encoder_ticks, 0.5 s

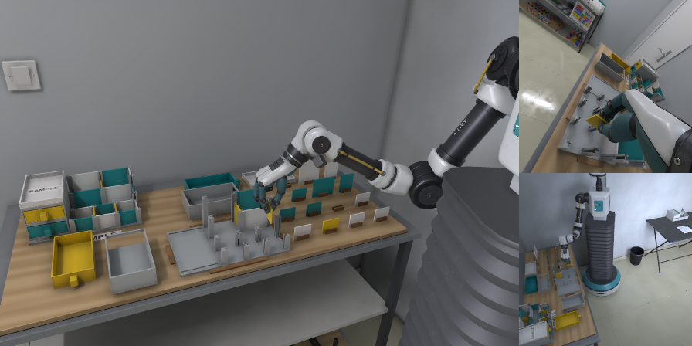R joints 14 8 102 18 -78 -13, 515 -241 146, 4 1 -100, 96 28 4, 0, tips 16 39 124, 24 54 125, 8 53 126, -10 42 56, -22 42 51. Torso joints 438. Base. Camera 535 656 692, 1 -90 -44, -100 -3 3
2210,2141,3210,2252,1163,1896,0,16,39,124,24,54,125,8,53,126,-10,42,56,-22,42,51,438,0,0,2048

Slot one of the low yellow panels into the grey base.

2240,2132,3112,2309,1208,1782,0,17,54,119,22,48,123,6,44,121,-10,43,56,-21,41,51,438,0,0,2048
